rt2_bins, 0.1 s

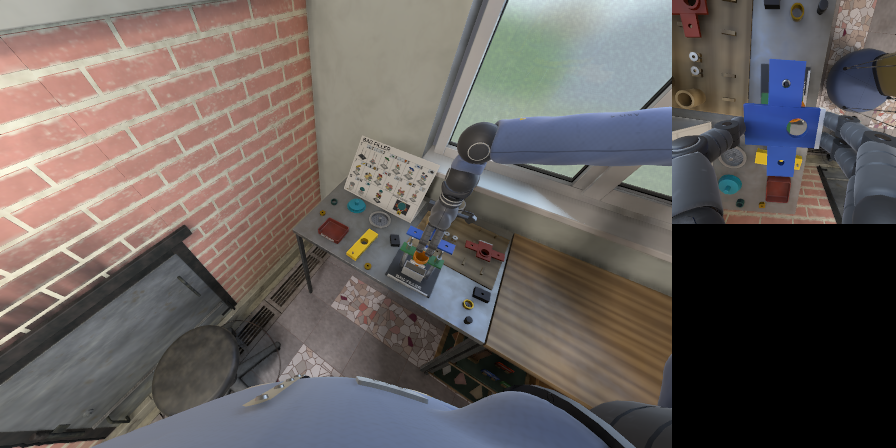R 616 -310 1029, 0 0 -100, -86 51 0, 93, tips 0 -59 177, 15 57 178, -15 57 178. Base. Head 2 50. Camera 134 -5 1674, 64 3 -77, 4 -100 0

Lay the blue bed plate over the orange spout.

0 127 127 125 128 128 128 123 128 128 128 128 128 128 128 128 128 128 128 128 128 128
